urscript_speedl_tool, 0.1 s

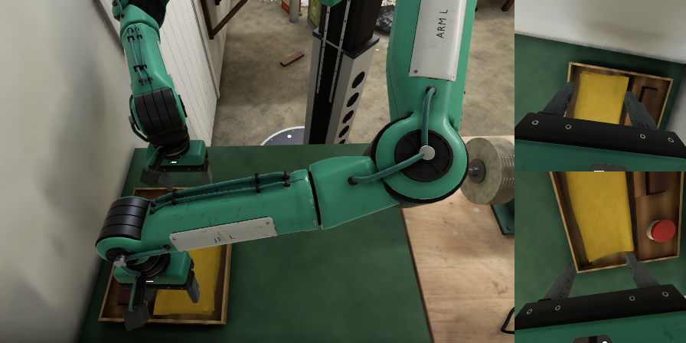R -197 573 317, -1 99 -14, -100 -1 3, 80. L -203 575 86, -1 97 -25, -100 0 4, 80. Base. Camera 732, -6 86 51, 100 7 0

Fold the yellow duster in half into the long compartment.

speedl(in_tool([-0.001, -0.047, -0.044, 0.00, 0.00, 0.00]), a=5) # right
rq_move(69) # right
speedl(in_tool([0.011, -0.058, -0.053, 0.00, 0.00, 0.00]), a=5) # left
rq_move(70) # left
set_base([0.000, 0.000, 0.00])
